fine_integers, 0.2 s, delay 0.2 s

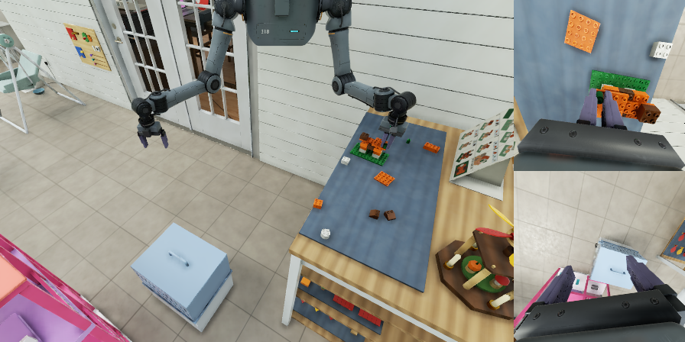R 415 -602 916, 0 0 -100, 0 100 0, 94. L 451 479 973, 0 1 -100, -57 -82 0, 14. Base. Camera 1385 -20 1698, -71 -6 -70, -6 100 -2
41513,-60159,91611,-2,-31416,-3,9400,45058,47883,97255,-29916,9419,74,1428,0,0,0

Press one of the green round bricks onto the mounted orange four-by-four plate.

41497,-60199,91631,-1,-31415,2,9400,44934,47819,96750,-29936,9431,71,0,8,-6,0
